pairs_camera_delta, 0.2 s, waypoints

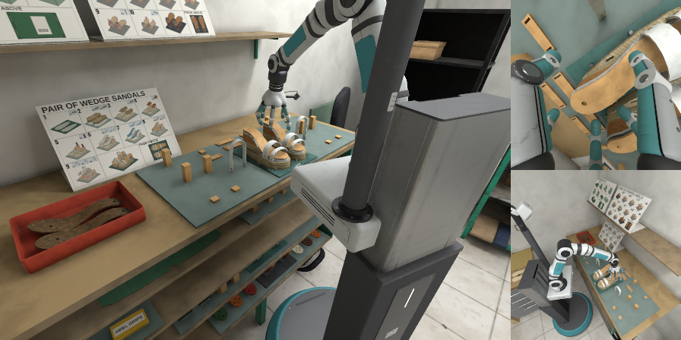R 71 -215 1181, -8 79 61, -67 41 -62, 97, tips 0 -84 145, 79 -25 150, 25 34 146, -25 34 147, -69 -22 151. Base. Camera 543, 2 -86 -51

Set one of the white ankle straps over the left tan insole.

position x=+3 y=-26 z=-14 rotation rx=-0.2 ry=+1.2 rz=+1.0 grip=+11 thumb thumb_x=+0 thumb_y=-17 thumb_z=-7 index index_x=-4 index_y=+1 index_z=+1 middle middle_x=+0 middle_y=+0 middle_z=+0 ring ring_x=+0 ring_y=-1 ring_z=+0 little little_x=+5 little_y=+1 little_z=+0
